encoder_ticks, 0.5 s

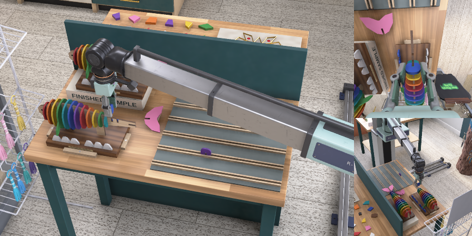R joints 14 94 259 259 0 -94 -14, 995 -235 154, -1 0 -100, 0 100 0, 35. Torso joints 654. Base. Camera 412 955 1384, 20 -68 -70, -97 -25 -4
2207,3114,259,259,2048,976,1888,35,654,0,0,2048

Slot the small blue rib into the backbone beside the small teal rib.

2207,3109,258,258,2049,983,1888,0,654,0,0,2048
